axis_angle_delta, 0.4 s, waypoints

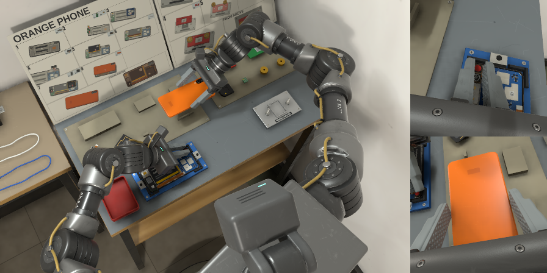R 559 -335 84, 17 74 -65, 97 -23 0, 76. L 453 -216 27, -19 -77 -61, -97 24 0, 12. Base. Camera 74 153 1217, 28 -34 -90, -70 -71 5

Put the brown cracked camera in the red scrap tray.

right position: 0.0 0.0 0.0; rotation: -0.26 0.57 -0.78 0.1; gripper: 6.6
left position: 0.1 0.3 1.0; rotation: 0.30 0.08 0.95 0.5; gripper: 0.0
base: 0.0 0.0 0.0
